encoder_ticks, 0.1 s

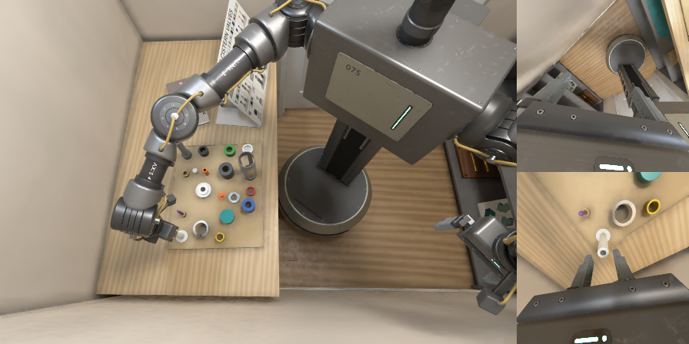R joints 89 12 -118 38 -71 21 -78, 678 -280 155, 0 0 -100, -30 95 0, 36. L joints -10 139 37 140 -57 48 160, 304 317 471, -11 0 -99, -23 -97 3, 110. Torso joints 815. Base. Camera 561 53 1045, -23 -24 -94, -63 78 -5
3057,2189,707,2479,1243,2285,1162,36,1931,3630,2472,3636,1394,2598,3870,110,815,0,0,2048

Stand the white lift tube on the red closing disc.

3027,2172,690,2439,1268,2296,1154,36,1930,3630,2472,3636,1394,2598,3870,110,814,0,0,2048
